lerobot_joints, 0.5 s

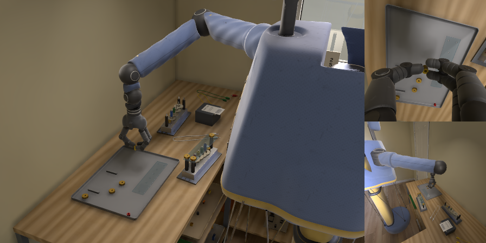R joints 87 45 -109 108 -70 -9 -36, 686 -259 124, 0 0 -100, -99 -13 0, 4, tips 0 -15 158, 15 10 159, -15 14 161. Torso joints 847. Base. Camera -69 1045 1127, 32 -80 -50, -93 -38 1
{"j1.pos": 86.7, "j2.pos": 45.0, "j3.pos": -109.5, "j4.pos": 107.7, "j5.pos": -69.7, "j6.pos": -8.9, "j7.pos": -35.9, "grip.pos": 3, "thumb_x.pos": 0.0, "thumb_y.pos": -15.0, "thumb_z.pos": 158.3, "index_x.pos": 15.2, "index_y.pos": 9.9, "index_z.pos": 159.2, "middle_x.pos": -15.2, "middle_y.pos": 13.8, "middle_z.pos": 160.5, "t1.pos": 847.4, "forward.pos": 0.0, "left.pos": 0.0, "turn_left.pos": 0.0}

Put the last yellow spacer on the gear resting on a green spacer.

{"j1.pos": 89.1, "j2.pos": 57.6, "j3.pos": -111.2, "j4.pos": 104.7, "j5.pos": -68.7, "j6.pos": -6.1, "j7.pos": -42.4, "grip.pos": 1, "thumb_x.pos": 0.0, "thumb_y.pos": -13.3, "thumb_z.pos": 157.2, "index_x.pos": 15.2, "index_y.pos": 10.4, "index_z.pos": 159.0, "middle_x.pos": -15.2, "middle_y.pos": 10.3, "middle_z.pos": 158.7, "t1.pos": 843.9, "forward.pos": 0.0, "left.pos": -0.1, "turn_left.pos": 0.0}
